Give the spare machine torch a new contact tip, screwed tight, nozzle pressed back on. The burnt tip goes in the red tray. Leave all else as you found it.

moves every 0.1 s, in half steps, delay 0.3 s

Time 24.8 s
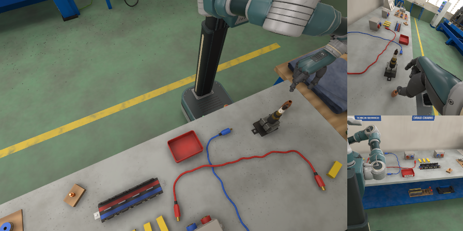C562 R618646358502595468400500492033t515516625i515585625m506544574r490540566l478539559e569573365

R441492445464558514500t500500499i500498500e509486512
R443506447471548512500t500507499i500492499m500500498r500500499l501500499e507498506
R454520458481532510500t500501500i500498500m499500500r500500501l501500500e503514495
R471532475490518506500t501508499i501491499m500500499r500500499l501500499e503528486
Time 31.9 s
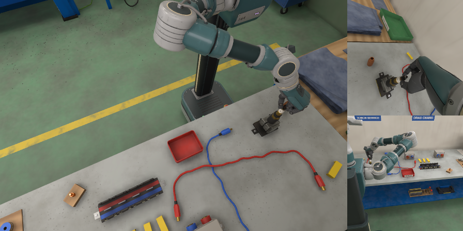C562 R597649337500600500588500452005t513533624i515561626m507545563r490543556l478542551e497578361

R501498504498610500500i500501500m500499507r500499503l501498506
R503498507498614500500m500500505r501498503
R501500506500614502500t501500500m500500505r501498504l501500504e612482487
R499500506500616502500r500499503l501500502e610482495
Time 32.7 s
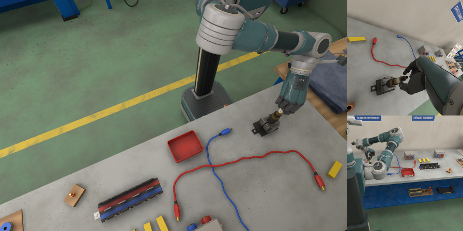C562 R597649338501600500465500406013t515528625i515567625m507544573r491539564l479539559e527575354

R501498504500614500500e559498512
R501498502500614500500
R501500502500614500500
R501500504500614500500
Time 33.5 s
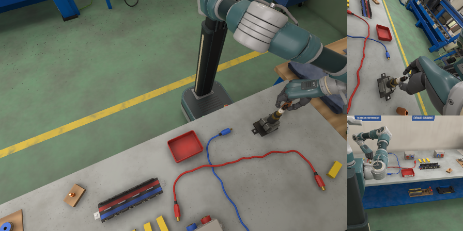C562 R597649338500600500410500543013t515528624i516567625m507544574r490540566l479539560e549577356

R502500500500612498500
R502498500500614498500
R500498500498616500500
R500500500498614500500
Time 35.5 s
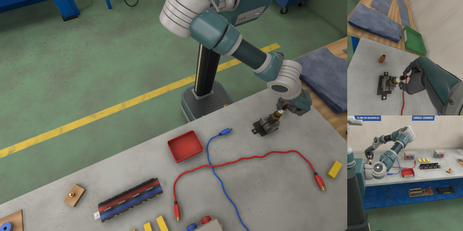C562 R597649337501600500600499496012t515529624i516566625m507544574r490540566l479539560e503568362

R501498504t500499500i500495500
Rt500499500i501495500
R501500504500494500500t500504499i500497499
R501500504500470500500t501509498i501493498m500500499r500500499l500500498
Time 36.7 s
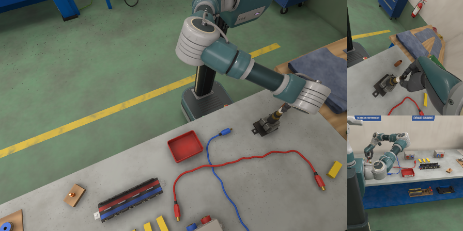C562 R598649337501600500567500574001t515535625i516559626m507544569r490540561l479540556e512584354

R497498505500386502500
R497496505500386502500r499502499l500501499e585490508
R495496505499386504500t502506499e572472515
R495496505499386504500e563454521
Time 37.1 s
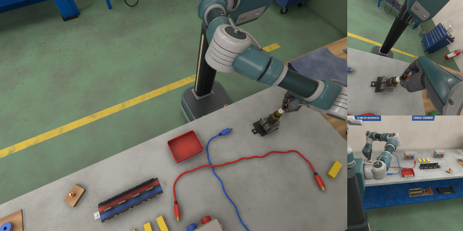C562 R598649338501600500491500600002t514535624i516559626m507544566r491540558l479540553e532588351

R495496505500386502500t503508498i501491497e544454521
R495498503501386502500t504510497i502490497m500501499r500501499
R498498501501386502500t504513496i502489496m500501498l500501499e501484506
R500498502500386502500t503514495i502489496
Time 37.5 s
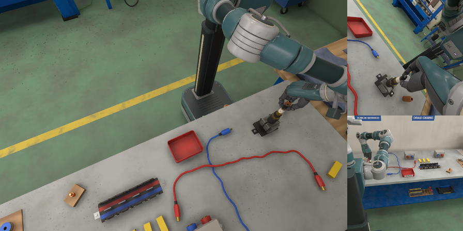C562 R597649339500600500420500561002t513534625i516558625m507544565r490542558l478541553e546582353

R500498500500386500500t503516495i502488496r500501499
R500496500500386500500i502487495l500500499
R500496500500388500500
R502498500500388500500e436476503
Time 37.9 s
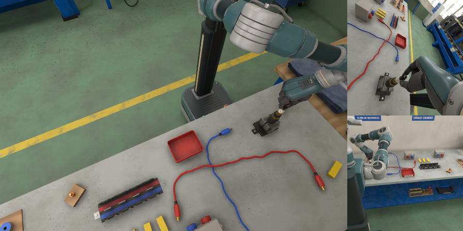C562 R597649339500600500402500482002t514534624i516557625m507545563r490543557l478542552e547577355

R502498499500386500500
R504498499500386500500
R506498499500386500500
R506498499500386500500e391512511
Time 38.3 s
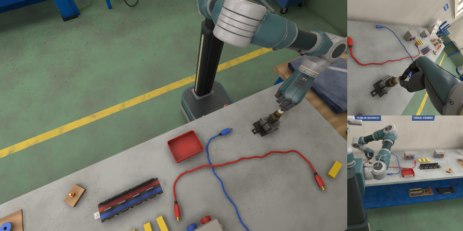C562 R596649338500600501446500416001t515535624i516557625m507545563r490543556l478542551e536572356

R506498501500388500500
R506498501500394500500
R505498503500402500500
R505498503500412498500
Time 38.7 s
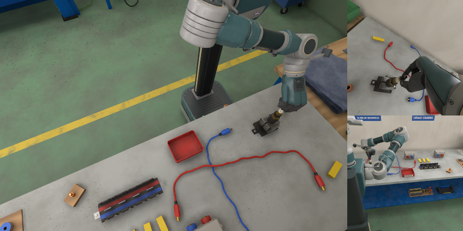C562 R596649337499600500525500403001t514535624i516557625m507545563r490543556l478542551e515572357

R505498505500422498500
R503498505500446498500e476510507
R503498505500476498500
R503498505500494500500
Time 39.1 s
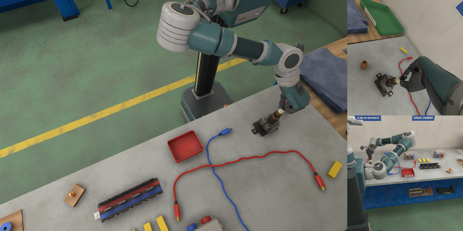C562 R597649337500600500581500441002t514535624i516557625m507545563r490543556l478542551e499577360

hold
Rt504515495i502488496
Rt502507498i501494498
Rt500499500i500501500
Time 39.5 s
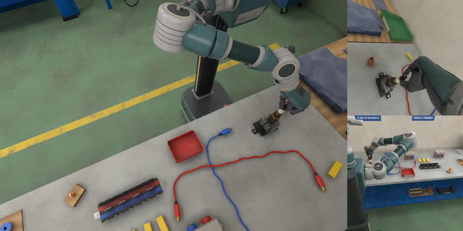C562 R597649337501600500590499456002t514535625i516557625m507545563r490543556l478542551e497579361

hold
Rt500499500i500502500
R501500504500520500500t501499500i500502500
R501500504500546500500t501498500i500503500
R501500504500572502500t501494499i499506500m500500503r500500503l500500502e526504488
R501500504500590502500t502495499m500499507r500498506l501498505e539524476
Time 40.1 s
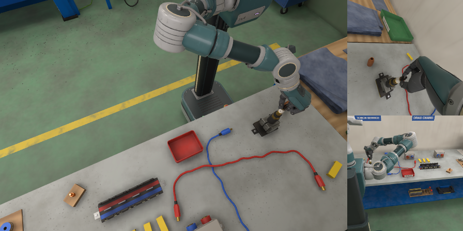C562 R597648337501600500589499455005t513532625i516559625m507545563r490543556l478542551e497579360

R500500502498602500500t501497500m500499504r500499504l501499503
R500498502498610500500t501500500m499498505r500498505l501498505
R501498504498614501500m499499504r500498503l500499504
R500498508498616501500t500501500m500499504r500498503e614482486
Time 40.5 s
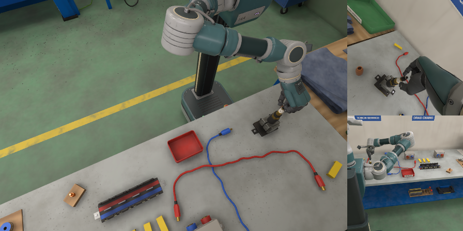C562 R597649338500600501554501416013t515527624i515565625m507544568r490542560l478540554e502579358

R499500506498616501500m500500502r500500502e610480495
R497498505498616501500m500501502r500500502l501500501
R497498505500616502500e595486508
R497500505500616502500e590476517
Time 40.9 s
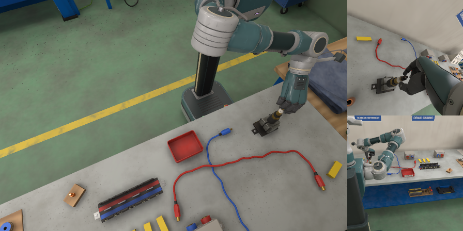C562 R597649338501600500476501403012t515527624i515566625m506543572r490540564l478539558e522577354

R499498504500616502500m500500501e580478519
R501498504500616502500
R501496502500616500500e539522499
R500500502500614500500
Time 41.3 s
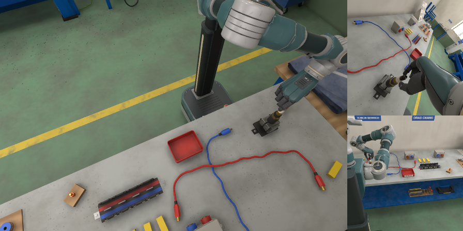C562 R597649339500600500412500453012t515528624i515566625m506543574r490540566l479539559e541573356

R500500500500614500500
R501500502500614500500
R502500500500612500500
R502500500498612500500
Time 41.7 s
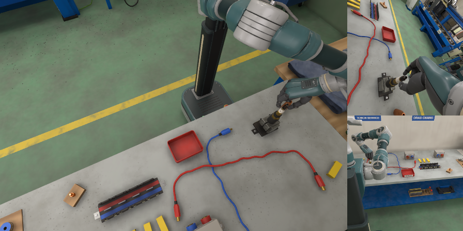C562 R597649339500600500406500534012t515528624i515566625m506543574r490540566l479539559e549576356

R502500500498614500500
R502498500499614498500
R500498500499614498500
R500500500499614498500
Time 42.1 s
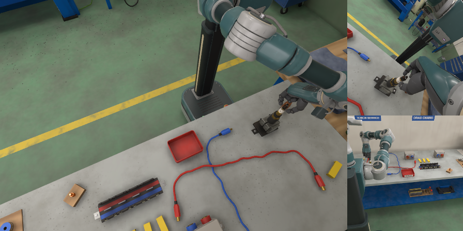C562 R597649338500600500461500592012t515528624i515566625m506543574r490540566l479539559e544581353

R501500502499614498500e405478512
R501500502499614498500
R501498502498614500500e402482524
R499500504498612500500
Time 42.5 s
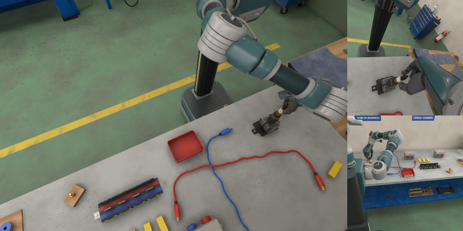C562 R597649337500600500541500591012t515528624i515566625m506543574r490540566l479539559e527580353

R499498504497604497500e436464534
R501498504497588497500e464454532
R503498505497562497500
R503498505498530500500
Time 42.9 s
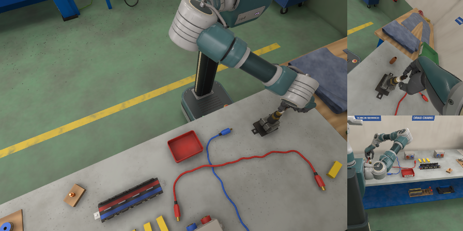C562 R597649337499600501595500532012t515528624i515566625m506543574r490540566l479539559e508575358

hold
hold
Rt500502500i500498500
R503500505t500505500i500495500
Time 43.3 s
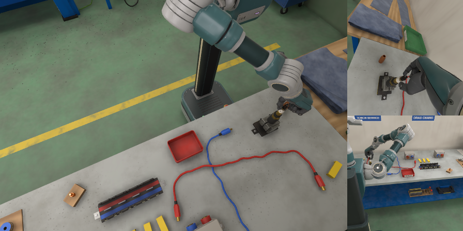C562 R598649337500600500600500496012t515528624i515566625m506543574r490540566l479539559e505565363

hold
R503500503500498500500t500505500i501495500
Rt500504500i501495500
Rt500499500i501495500
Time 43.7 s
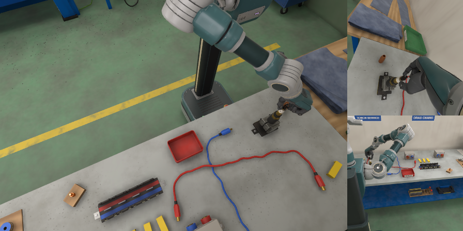C562 R598649337500600500600500496008t515530624i515563625m506543574r490540566l479539559e505565363

R503498503498498500500i500495500
R503500503498494500500t500505499i500497499
R501500502500472500500t501512497i501493497m500500498r500500498l500500499
R501500504502444500500t501518495i502489495m500500497r500500497l500500497
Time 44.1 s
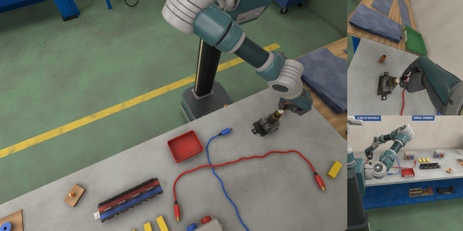C562 R598649337500600500600500497004t515532625i516558626m506543574r490540566l479539559e505566363

R501500502502416500500i502488495m500500497l501500497
R503498503500398500500i502487495m500500497r500500497
R503498503500388500500m500500497r500500497l501501498
R503498503500386500500m500500497l500500498
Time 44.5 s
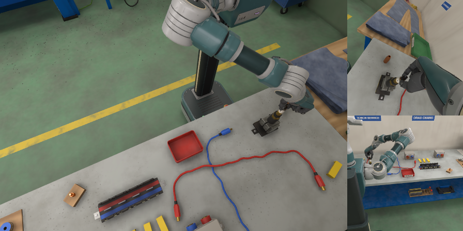C562 R598649337500600500597500524001t516534624i516557625m506543572r490540564l479539557e504573360

R501498502502386500500m500500497r500500497l500500498
R501498504501386502500m500500497l500500498
R501498504500384502500m500500497r500501497l500501498e606506496
R499496504500384502500
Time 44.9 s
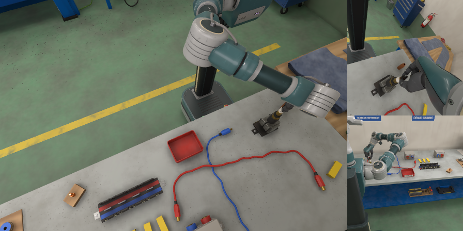C562 R598649337501600500550499586001t517535624i516557625m507544569r490540561l479540555e517584353

R497496503500386502500t499513496m500500497l500501498
R497496505499386504500r500501499e571482513
R497496505497384503500e563460519
R497496503498384501500t501514495m500501499r499501499l500501499e548446524
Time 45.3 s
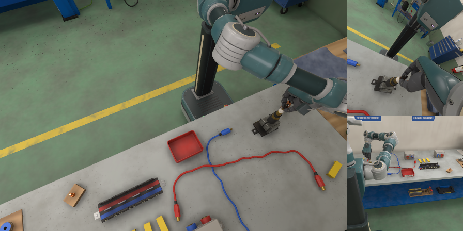C562 R598649338501600501471499596001t516535624i516558625m507544565r490541558l479540553e537587351

R497496503500386502500
R497496503500386502500e507464514
R498496501500386502500r500501499
R500496502500388502500
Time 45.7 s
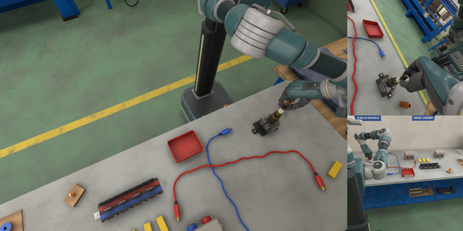C562 R597649338501600500409500543002t515535624i516557625m507544563r490542557l478541551e548580355

R500496502500388502500
R500496502500386500500e446472504
R500496502502386500500e428484499
R502496500502386500500
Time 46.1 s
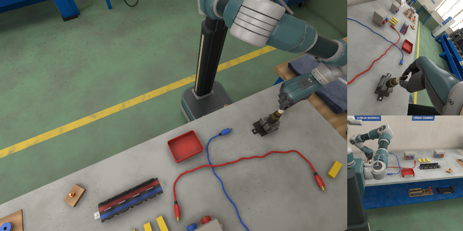C562 R597649338499600500407500463002t515534624i516557625m507545563r490543556l478542551e546573357

R502498499500386500500
R502498500500386498500
R504498501500386498500
R504498499500388500500e392526512
